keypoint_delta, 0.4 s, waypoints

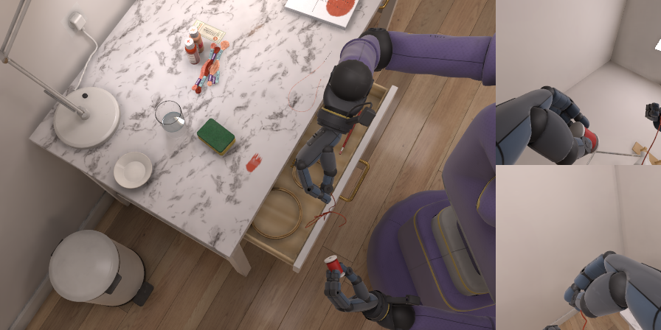R 79 801 230, 26 56 -79, -96 7 -27, 0, tips 17 40 104, 26 40 106, 7 40 106. L 116 998 116, -46 -38 80, 71 38 59, 9, tips 17 -27 105, 26 -51 106, 7 -51 106. Camera 1976, -7 94 34, 100 7 0

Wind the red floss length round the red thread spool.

R500501500500499500500499500t506534476i500475480m500486491 L500500499493496496506503506t499483494i500514493m500504499
